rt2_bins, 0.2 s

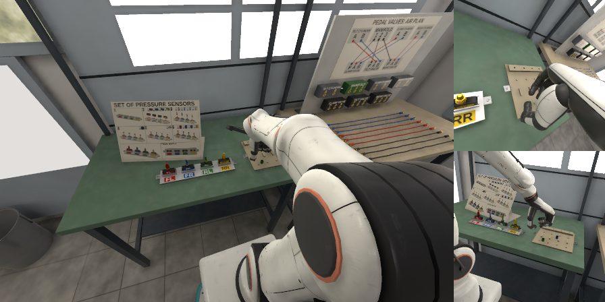R 500 -167 934, -1 2 -100, 71 -70 -2, 9, tips 25 45 155, 25 89 157, 9 62 105, -14 57 94, -30 55 84. Base. Camera 19 132 1492, 69 -21 -70, -30 -95 0

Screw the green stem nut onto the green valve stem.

0 125 107 111 127 128 149 239 128 128 128 128 128 128 128 128 128 128 128 128 128 128 128 128 128 128
